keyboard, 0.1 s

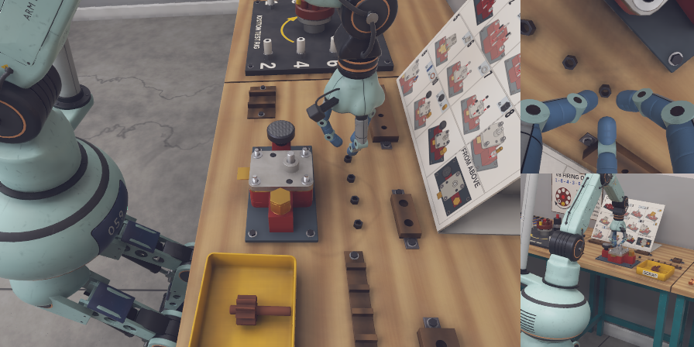R 126 491 542, 1 100 1, -19 -1 98, 20, tips 0 -18 146, 15 9 147, -16 9 146. Base. Camera 1359, -5 72 69, 100 7 0

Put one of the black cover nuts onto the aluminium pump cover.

> d1 f9 s1 e2
